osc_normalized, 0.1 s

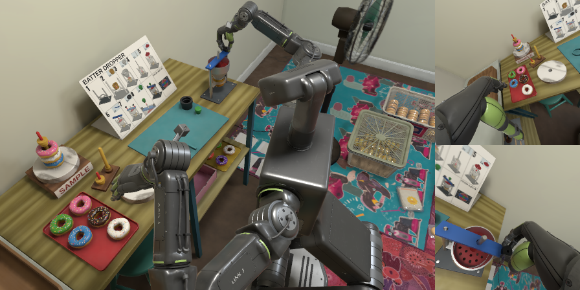R 430 -636 1002, 1 0 -100, 92 -39 0, 18, tips 14 29 124, 22 59 125, 2 64 125, -10 42 56, -22 42 51. L 373 254 1115, 0 0 -100, -100 0 0, 96, tips 15 12 123, 21 -106 124, 4 -106 125, -13 -107 122, -28 -104 102. Base. Camera 51 627 1791, 22 -64 -74, -95 -30 -1

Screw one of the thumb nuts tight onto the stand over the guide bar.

[0.002, 0.002, 0.000, 0.001, -0.001, -0.022, 0.94, -0.003, -0.014, 0.013, 0.002, 0.006, 0.002, 0.000, 0.000, 0.000, 0.003, 0.007, -0.005, 0.000, 0.000, 0.000, 0.000, 0.000, 0.000, 0.000, 0.000, 0.000, -1.00, 0.000, 0.000, 0.000, 0.000, 0.000, 0.000, 0.000, 0.000, 0.000, 0.000, 0.000, 0.000, 0.000, 0.000, 0.000, 0.000, 0.000, 0.000]
